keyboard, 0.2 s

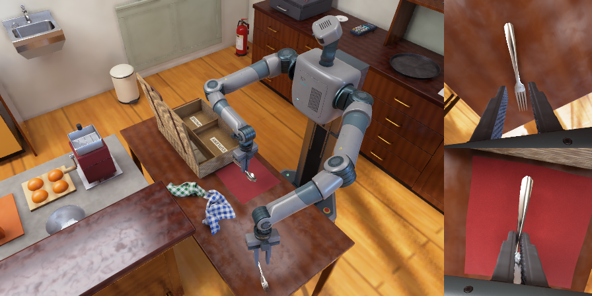R 102 1323 1134, 0 100 1, 82 0 58, 9. L 151 1316 618, 4 98 -20, 98 0 19, 35. Base. Camera 1403, -1 71 70, 100 1 0

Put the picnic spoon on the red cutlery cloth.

R> d1 f29 s1 x3 L> f18 s3
